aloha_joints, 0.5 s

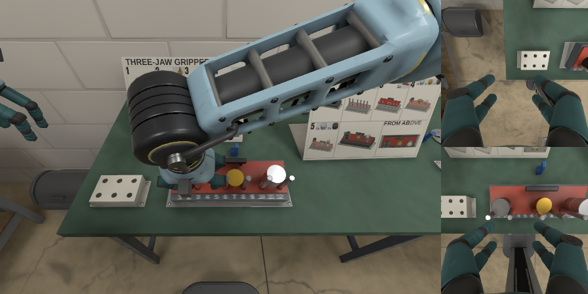R joints 126 8 -98 117 -75 77 15, 328 54 224, 30 1 -95, 2 -100 0, 61, tips 19 -39 131, 19 39 131, -19 39 131, -19 -39 131. L joints 111 80 -83 103 -80 115 -65, 399 414 289, 0 0 -100, 0 -100 0, 61, tips 19 39 131, 19 -39 131, -19 -39 131, -19 39 131. Torso joints 738. Base. Head 0 50. Camera 130 4 554, 64 0 -77, 0 -100 0
[1.936, 1.401, -1.454, 1.795, -1.391, 2.016, -1.132, 0.55, 0.019, 0.039, 0.131, 0.019, -0.039, 0.131, -0.019, -0.039, 0.131, -0.019, 0.039, 0.131, 2.208, 0.137, -1.702, 2.034, -1.314, 1.343, 0.263, 0.55, 0.019, -0.039, 0.131, 0.019, 0.039, 0.131, -0.019, 0.039, 0.131, -0.019, -0.039, 0.131, 0.738, 0.000, 0.000, 0.000, 0.000, 0.872]

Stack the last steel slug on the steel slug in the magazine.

[1.935, 1.402, -1.456, 1.792, -1.394, 2.014, -1.138, 0.55, 0.019, 0.039, 0.131, 0.019, -0.039, 0.132, -0.019, -0.039, 0.131, -0.019, 0.038, 0.131, 2.294, 0.402, -1.620, 2.279, -1.197, 1.410, 0.253, 0.55, 0.019, -0.039, 0.131, 0.019, 0.039, 0.131, -0.019, 0.039, 0.131, -0.019, -0.039, 0.131, 0.738, 0.000, 0.000, 0.000, -0.001, 0.871]
